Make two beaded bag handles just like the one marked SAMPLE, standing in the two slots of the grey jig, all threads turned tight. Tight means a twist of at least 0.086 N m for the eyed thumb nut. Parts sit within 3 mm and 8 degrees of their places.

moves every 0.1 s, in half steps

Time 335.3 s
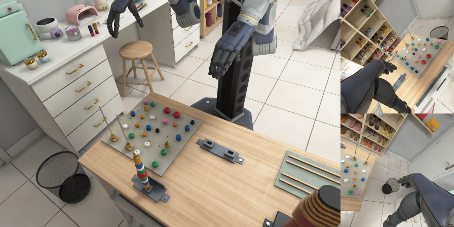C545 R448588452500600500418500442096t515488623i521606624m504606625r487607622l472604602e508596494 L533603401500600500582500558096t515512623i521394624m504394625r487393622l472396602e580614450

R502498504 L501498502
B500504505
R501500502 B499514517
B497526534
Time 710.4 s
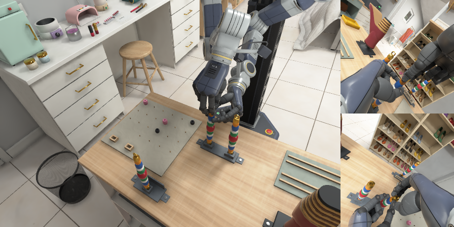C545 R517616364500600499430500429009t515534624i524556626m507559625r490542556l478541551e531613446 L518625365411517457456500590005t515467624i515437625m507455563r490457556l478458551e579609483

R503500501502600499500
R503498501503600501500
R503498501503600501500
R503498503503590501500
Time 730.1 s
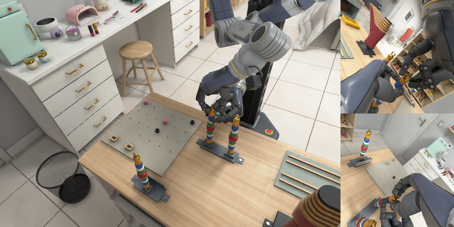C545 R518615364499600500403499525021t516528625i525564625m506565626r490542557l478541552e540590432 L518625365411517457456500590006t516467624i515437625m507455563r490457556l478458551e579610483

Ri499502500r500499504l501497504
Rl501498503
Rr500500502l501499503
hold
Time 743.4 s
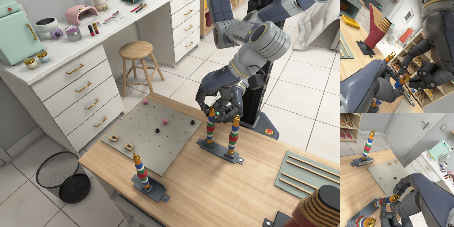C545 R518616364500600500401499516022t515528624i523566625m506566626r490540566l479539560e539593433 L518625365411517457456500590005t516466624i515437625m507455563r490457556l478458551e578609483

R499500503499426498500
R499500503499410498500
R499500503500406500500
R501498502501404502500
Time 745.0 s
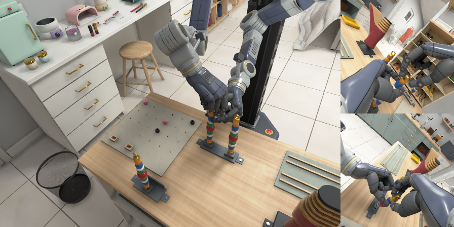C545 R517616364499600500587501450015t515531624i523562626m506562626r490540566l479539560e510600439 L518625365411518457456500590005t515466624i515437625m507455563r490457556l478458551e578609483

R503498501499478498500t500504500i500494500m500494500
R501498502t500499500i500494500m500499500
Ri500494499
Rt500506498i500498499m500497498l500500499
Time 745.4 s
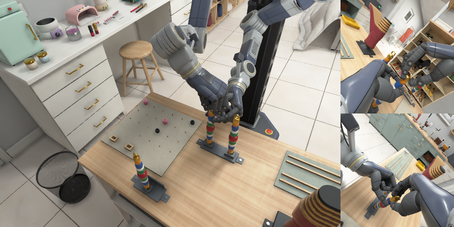C545 R517616364500600499591500459012t515531625i524557626m506560626r490540566l479539560e510597438 L518625365411518457457500590005t515466624i515437625m507455563r490457556l478458551e578609483

Rt501512497i499498499m500494498r500501498l500500497
R501500502501508502500t501512497i499498499m500494498r500500497l501500497
R503498501501528502500r500500497
R503500501500550500500i499496498r500500497l501501497
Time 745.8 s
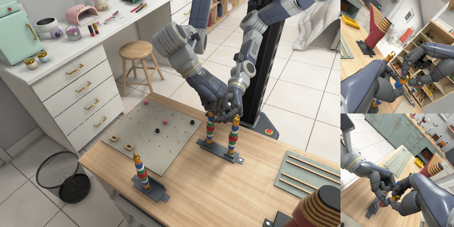C545 R517616364499600500587501450010t515533624i524557626m506559626r490540563l479539557e510600439 L518625365411518457456500590005t515466624i515437625m507455563r490457556l478458551e578609483

R503500501500574500500r500500497
R503500501500592500500r500500497l500500498
R503500501500596500500t502511497m500493497r500500497l500500498e543548530
R503500501500596500500t502512497i499496499m500492497l500500498
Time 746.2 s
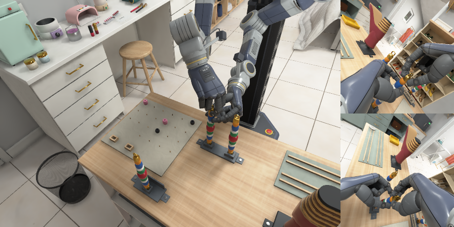C545 R517616364500600500539500408010t514533624i524557625m506559626r490540560l479540554e517611446 L518625365411518457457500590005t515466624i515437625m507455563r490457556l478458551e578609483

R503500501500598500500t503513496m499491496r500501497l500501498
R503500501501598502500l500501498
R503500501501596502500i499495498
R503500501500596500500r500501499l500501499
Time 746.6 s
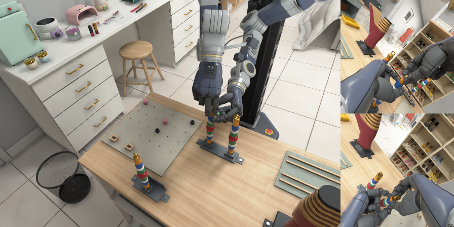C545 R517616364500600500466500406009t515534624i524557625m506559626r490541557l478541551e526615448 L518625365411518457457500590005t515466624i515437625m507455563r490457556l478458551e578609483

R503500501500598500500
R503500501503598501500
R503500501503598501500r499502499
R503498503500590500500
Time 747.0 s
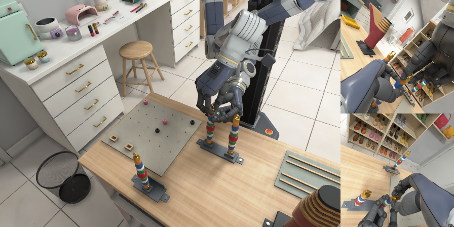C545 R518616364500600500411500454009t515534624i524556625m506559626r490542556l478542551e534608442 L518625365411518457457500590005t515466624i515437625m507455563r490457556l478458551e578609483

R502498504500570500500
R502498504503548501500t501508498i499497499m500495498
R502498504502522499500t500501500i500499500m500499500r500499500
R502498504500506500500t500499500i500501500m500501500
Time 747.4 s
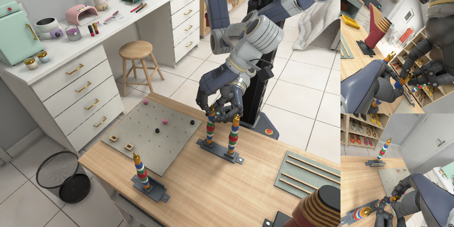C545 R518616364499600500401499490010t515533624i524557625m506560626r490543556l478542551e538600437 L518625365411517457457500590005t515467624i515437625m507455563r490457556l478458551e578609483

Rt500498500i500502500m500502500
Rt500496500i500503500m500503500
Rt500495500i500506500m500505500r500500502l500499501
R501500502t500497500i499506499m500504499r500500504l500500503
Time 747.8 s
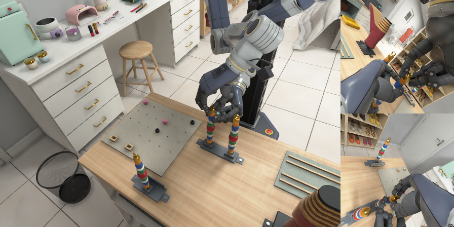C545 R518615364499600500400499491018t514529625i524562626m506564626r490542556l478541551e538600437 L518625365411517457456500590005t515466624i515437625m507455563r490457556l478458551e578609483

Rm500502499r500499503l500499503
Ri500502500r500498506l501498506
Rr500500504
Rr500500504l500500503
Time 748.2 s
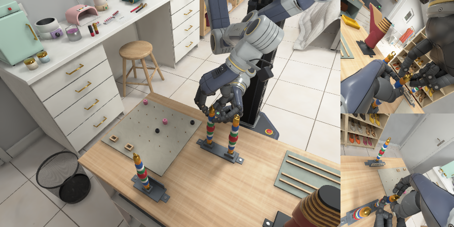C545 R518616364499600500400499491023t514528624i524566625m506566625r490541563l478539557e538600437 L518625365411518457456500590005t515466624i515437625m507455563r490457556l478458551e578609483

Rr500500502l500500502
Rr500500502
Rr500500502
Rr500499501
R501498502500492500500
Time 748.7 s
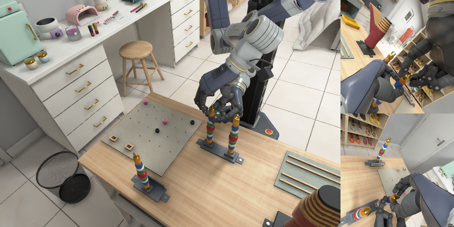C545 R518616364499600500401499490023t514528624i524566625m506566625r490540566l478539559e538600437 L518625365411517457456500590005t515466624i515437625m507455563r490457556l478458551e578609483

R501498502500472500500
R501500502499450498500
R499500503499426498500
R499500503500410500500
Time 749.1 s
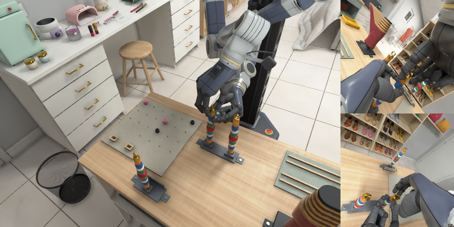C545 R518616364500600500415500447023t514528624i524566625m506566625r490540566l478539559e534608442 L518625365411517457456500590005t515466624i515437625m507455563r490457556l478458551e578609483

R499498503500404500500
R501498502500402500500
R501500502500404500500
R501500502500404500500
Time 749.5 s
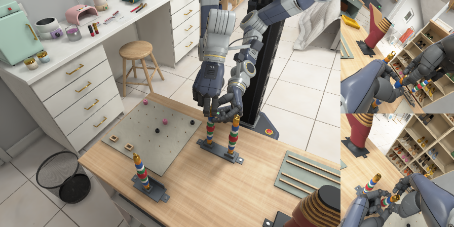C545 R518616364499600501474500403023t514528624i524566625m506566625r490540566l478539559e526614448 L518625365411518457456500590005t515466624i515437625m507455563r490457556l478458551e578609483

R498498501500404500500
R498498501499404498500
R501498502499402498500
R501498502499402498500
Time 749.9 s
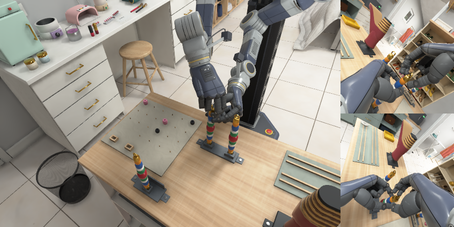C545 R517616364499600500547500412023t514528624i524566625m506566625r490540566l478539559e518611446 L518625365411518457456500590005t515466624i515437625m507455563r490457556l478458551e578609483

R500498500502402499500
R501498502502410499500t501505500i500495500m500495500
R501498502499430498500
R501498502499454498500t500505500i500495500m500495500
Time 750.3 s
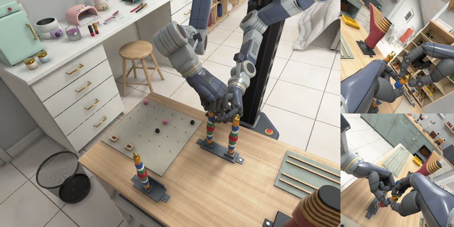C545 R517616364500600500589500454015t515532625i524562625m506562625r490540566l478539559e510600439 L518625365411518457456500590005t515466624i515437625m507455563r490457556l478458551e578609483

R502498504500478500500t500505500i500495500m500495500
Rt500499500i500495500m500495500
Rt500499500i500495500m500499500
Rt500503499i499499500m500498499
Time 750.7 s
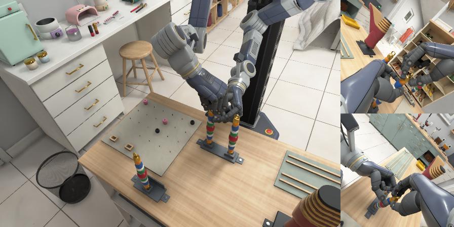C545 R517616364500600500591500459012t515531625i524557626m506559626r490540566l478539559e510597438 L518625365411518457457500590005t515466624i515437625m507455563r490457556l478458551e578609483

Rt500510497i499499499m500497498
R503500501500508500500t501514497i499497499m500495498r500500497l501500497
R503498501500528500500t501512497i499496498
R503498501500550500500t501510497r500500497
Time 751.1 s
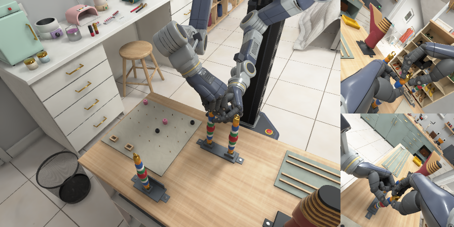C545 R517616364500600500584500446009t514534625i524558625m506560626r490540563l479539557e510600439 L518625365411518457456500590005t515466624i515437625m507455563r490457556l478458551e578609483

R503500501500574500500m500494497r500500497l501501498
R503500501500592500500t503510497m500493497l501501498
R503500501500596500500t504511497r500500497l500500498 Lt501488496i502514496
R503498501500596500500r500501497l500500498e544536523
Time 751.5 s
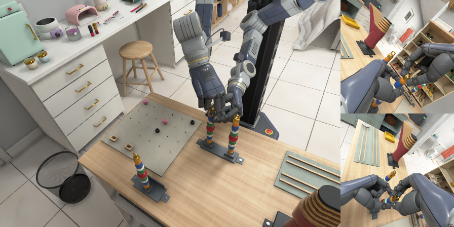C545 R517616364500600500531500405010t513534624i524557625m507560626r490540560l479540554e516611446 L518625365411518457457500590005t515466624i515437625m507455563r490457556l478458551e578609483

R503498501500598500500t505512497m499492497l500500498
R503500501501598502500t505513496i499496499m499491496r500501498l500501498
R503500501501598502500t503513496m499490495r500501498l500501498
R501500502500598500500t503512496i500498499
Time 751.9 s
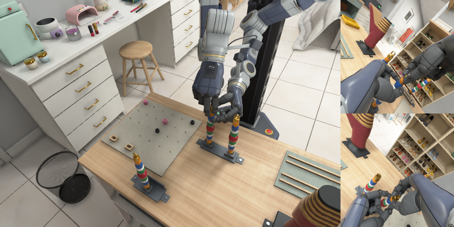C545 R518616364500600500458500409008t514535624i523555625m506561626r490541557l478541552e526615448 L518625365411517457457500590005t515466624i515437625m507455563r490457556l478458551e578609483

R500500500500598500500t504513496i499497499m500489495r500501499l500501499
R500498500501598502500t502508498i500501500m500490496r499501499
R501498502503598501500t502508498
R502498504500590500500t503510497i500501501r500501499
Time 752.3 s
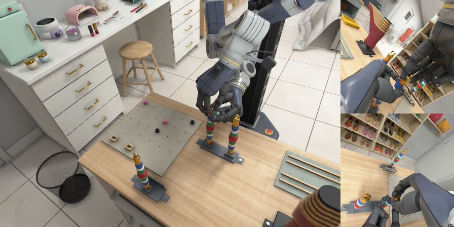C545 R518616364500600500408500462007t516536624i523555624m507562626r490542556l478542551e534607441 L518625365411517457457500590006t515468624i516439625m507455563r490457556l478458551e578609483

R502500504501570502500t503512496i500499500m498487494
R502500504501546502500t500505498i500498499m499492497 Lt502484496i501509497
R502500506500522500500t499499500i500500499m500498499
Rt498497500i500502500m501501500r499499500
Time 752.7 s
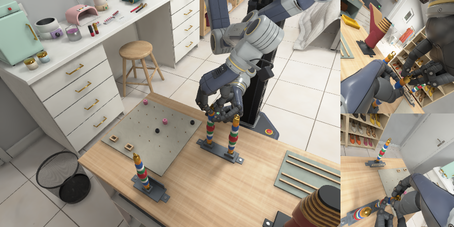C545 R518616364499600499400499490008t518536624i523555624m507563627r490543556l478542551e538600437 L518625365411517457457500590006t515468625i516439625m507455563r490457556l478458551e579609483

Rt498496500i500504500m500502500
R501500502502500499500t499495500i500504500m500503499
R501500502t499494500i500507500m500504499r500500502l500499501
Ri500508501m499503499r500500504
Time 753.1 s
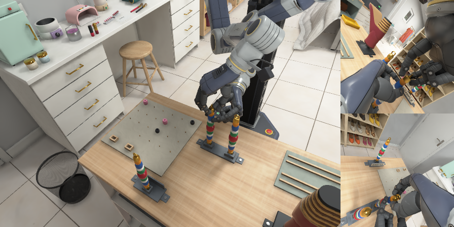C545 R518616364499600500400499491019t516530624i524562624m507567626r490542557l478541552e538600436 L518625365411518457457500590006t515467624i515438625m507455563r490457556l478458551e578609483

Ri500508501m499500499r500501505l501498505
Ri500504501r500499506l501499504 Lt502486495i502513496
Ri500500501m500498500r500500504
Rl501499503
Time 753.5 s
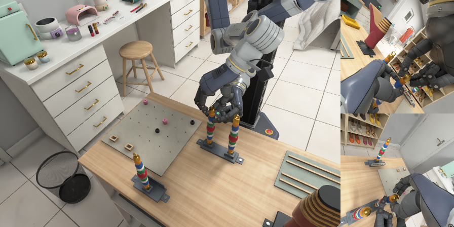C545 R518616364499600500400499491023t516529624i524567626m506566625r490541563l478540556e538600436 L518625365411518457456500590005t516466624i515437625m507455563r490457556l478458551e578609483

Rr500500502
Rl500499502
R501498502499494498500l500500502
R501498502499478498500r500499501
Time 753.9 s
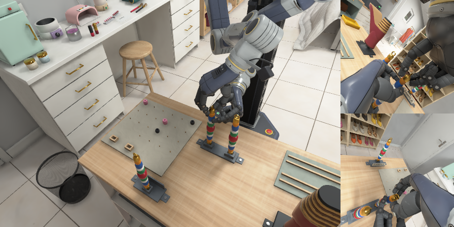C545 R518616364500600500401500486022t516529624i524566626m507566625r490541565l479539559e538600437 L518625365411518457456500590005t516466624i515437625m507455563r490457556l478458551e578609483

R499500503500458500500
R499500503500436500500
R501500502500430500500
R501498502498442501500
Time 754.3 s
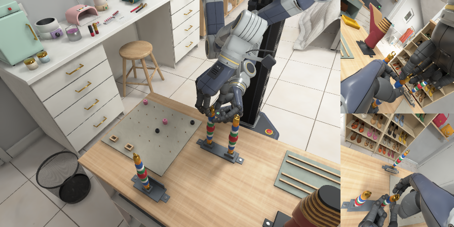C545 R518616364500600500417500444022t516529624i524566626m507566625r490540566l479539559e533608442 L518625365411518457456500590005t516466624i515437625m507455563r490457556l478458551e578609483

R501498502500460500500
R501500502500482500500
hold
R501498502
Rt499503501i500494500m500495500
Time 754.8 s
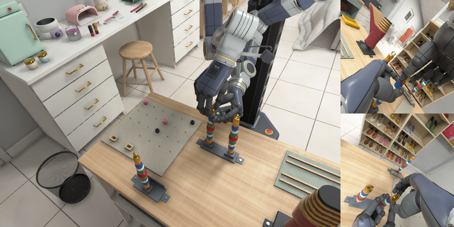C545 R518616364500600500425500434022t516529624i524566626m507566625r490540566l479539559e531611445 L518625365411518457456500590005t516466624i515437625m507455563r490457556l478458551e578609483

hold
Rt500504501i500493500m500494500
Rt500506500i500493500m500494500
Rt500506499i500498499m500500499
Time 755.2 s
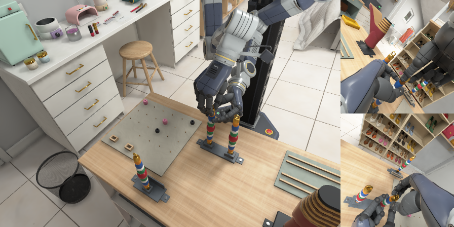C545 R517616364500600500425500434012t515533625i524559626m507560626r490540566l479539559e531611445 L518625365411518457456500590005t516466624i515437625m507455563r490457556l478458551e578609483

Rt500504499i499496499m500497499
Rt501514495i498492497m499493497r500500499l500501499
Rt502522491i497486495m499487494r500500497l501500497
Rt502519493i498488495m499489495l501501497
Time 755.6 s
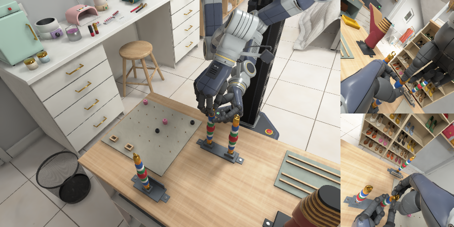C545 R517616364500600500425500434008t515535624i524558626m506559625r490540565l479539558e531611445 L518625365411518457456500590005t516466624i515437625m507455563r490457556l478458551e578609483

Rr500500497
Rt502519493r500500497l501500498
Rl500500498 Lt501487496
Rt502520493i497488496r500500497l500500498
Rt502520492l500500498
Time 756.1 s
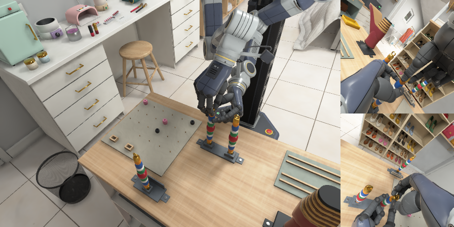C545 R518616364500600500425500434008t515535624i524558626m506558625r490540560l479540554e531611445 L518625365411518457456500590005t515466624i515437625m507455563r490457556l478458551e578609483

R503498501500506500500t502521492r500501497l500501498
R503498501500522500500i497487495l500501498
R503498501500542500500t502522492m500490496r500501498
R503498501500562500500t503522491i497486494m500490495r500501498l500501499
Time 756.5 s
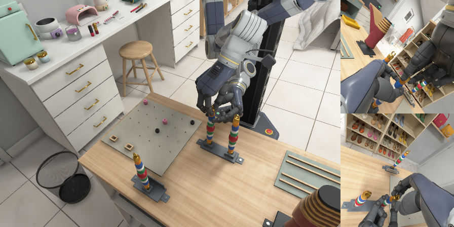C545 R518616364500600500412500453007t513536624i524557626m506559625r490541557l478541552e533609443 L518625365411518457456500590005t515466624i515437625m507455563r490457556l478458551e578609483

R503498501500570500500t504524490i497486494m500488494l500501499
R503498501500558500500t506525489m499487493r500501499
R501498502500540500500r500502499
Rt509524490m498485493
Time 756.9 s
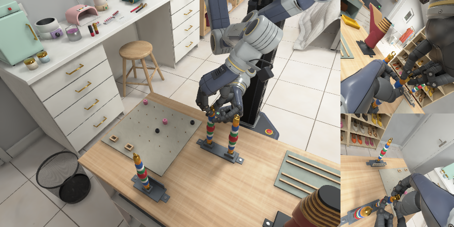C545 R518616364500600500401500490006t510537623i525555625m506560625r490543556l478542551e538600437 L518625365411517457457500590005t515466624i515437625m507455563r490457556l478458551e578609483

R502498504500504500500t506515495i497493497m499490496r500501500
Rt502502500i500499500m501498500r500499500
Rt501499500i500501500m501501500
Rt501497500i500502500m501502500r500499500
R501498502t501497500i500504500m500503500
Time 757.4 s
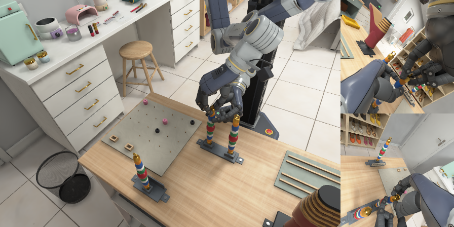C545 R518616364500600500400500490010t510535624i525557625m507563626r490542556l478542551e538600437 L518625365411517457457500590005t515466624i515437625m507455563r490457556l478458551e578609483

Rt501494500i500508500m500505499r500499502l500499501
Rt503495501i500508500m499505499
Rt504496501i499507500m499501500r500499506l501498505
Ri499502500m500499500r500499504l501499504
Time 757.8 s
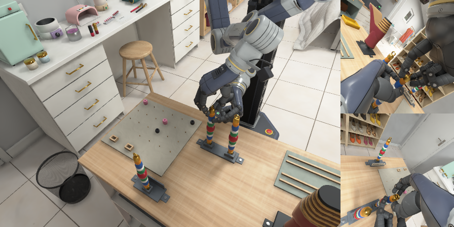C545 R518616364500600500400500490023t513529624i525566625m506568625r490541559l478540553e538600437 L518625365411517457456500590005t515466624i515437625m507455563r490457556l478458551e578609483

Rt502499500m500498500
Rr500500502l500500502
hold
Rr500500502l500500502
Rr500500502l500500502
hold
Rr500500502
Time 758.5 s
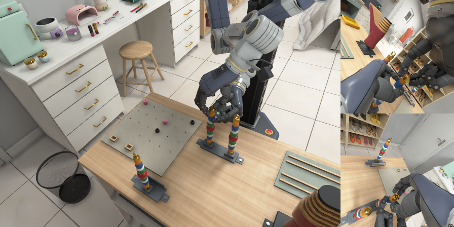C545 R518616364500600500400500490023t514528624i524566625m506566625r490540564l478539559e538600437 L518625365411517457456500590005t515466624i515437625m507455563r490457556l478458551e578609483

R500500504t501500500l501500501
R500500504500494500500
R499500503500478500500
R501498502500458500500
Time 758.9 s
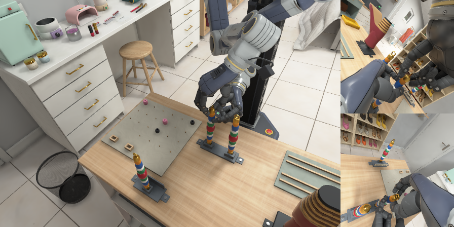C545 R518616364500600500402500478023t515528624i524566625m506566625r490540566l479539559e537602438 L518625365411517457456500590005t515466624i515437625m507455563r490457556l478458551e578609483

R499498503500438500500
R499498503500430500500
R502498504500442500500
R503500501498460501500
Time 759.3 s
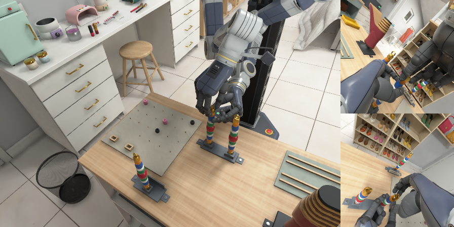C545 R518616364500600500422500437023t515528624i524566625m506566625r490540566l479539559e533610444 L518625365411518457456500590005t515466624i515437625m507455563r490457556l478458551e578609483

R501500502498482501500
R501498502500496500500
hold
Rt500505500i499495500m500495500
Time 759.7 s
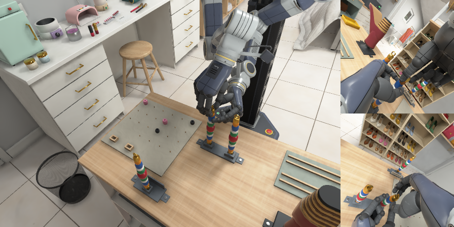C545 R518616364500600500425500433023t515528624i524566625m506566625r490540566l479539559e532611445 L518625365411518457456500590005t515466624i515437625m507455563r490457556l478458551e578609483

hold
Rt500505500i500495500m500495500
Rt500504500i500495500m500494500
Rt500504500i500495500m500500499
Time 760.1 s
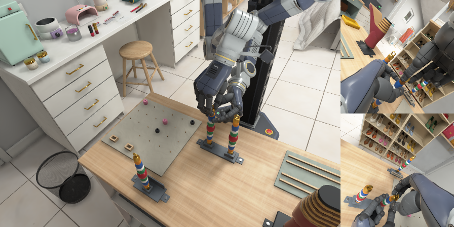C545 R517616364500600500425500434012t515533625i524560626m506560626r490540566l479539559e532611445 L518625365411518457456500590005t515466624i515437625m507455563r490457556l478458551e578609483

Rt500502499i500498499m500498499
Rt501513496i499495498m500493497r500500499l500500499
Rt502519493i498491497m499489496r500500497l500500497
Ri498491497
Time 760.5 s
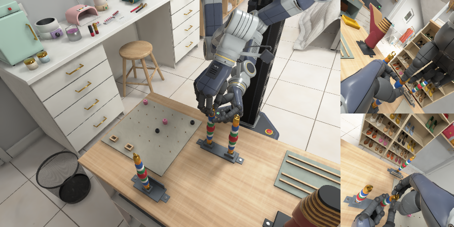C545 R517616364500600500425500434009t516535624i524559625m506559625r491540564l479539557e532611445 L518625365411518457456500590005t515466624i515437625m507455563r490457556l478458551e578609483

Ri498490497r500500497l501500497
Rr500500497
Ri498490496l500501498
Rr499500497l500500498
hold
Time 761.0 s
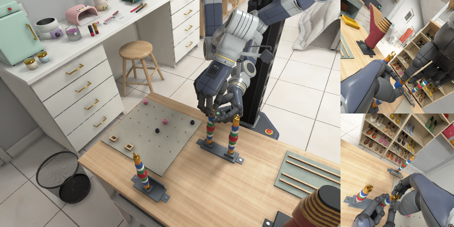C545 R518616364500600500425500434008t516535624i524559625m505558625r490540560l479540554e532611445 L518625365411518457456500590005t515466624i515437625m507455563r490457556l478458551e578609483

R501498502500506500500t501518494r500501497l500501498
R503498501500522500500 Lt501488496i502514495
R503498501500542500500
R503500501500564500500r499501499l500501498
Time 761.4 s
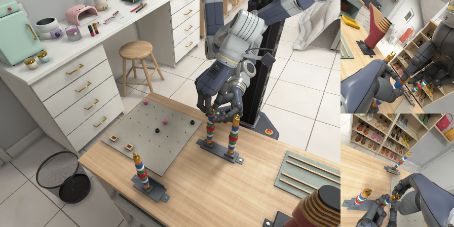C545 R518616364500600500415500447008t514536624i524559625m505559625r490541557l479541552e534609443 L518625365411518457456500590005t515467624i515437625m507455563r490457556l478458551e578609483

R503498501500570500500r499501499
R503498501500558500500
R501498502500540500500t507517494m500490496r500501499
R501498502500518500500t507518493m500489495
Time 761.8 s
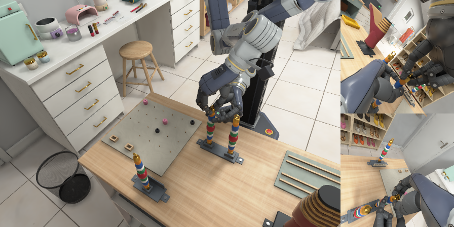C545 R518616364500600500401500488007t511536624i524558625m506560626r490542556l478542551e538601437 L518625365411517457457500590006t515467624i515438625m507455563r490457556l478458551e578609483

R501498502500504500500t504511496i499495498m500493497
Rt500502500i500499500m500499500
Rt500499500i500501500m500501500r500499501
Rt500498500i500503500m500502500
